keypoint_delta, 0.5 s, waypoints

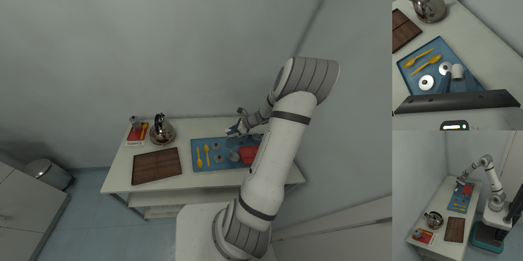R 212 596 567, -55 78 29, 46 0 89, 32. Base. Camera 1571, 0 72 69, 100 0 0

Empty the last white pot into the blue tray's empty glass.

R536542482449428533445428525 B500500500
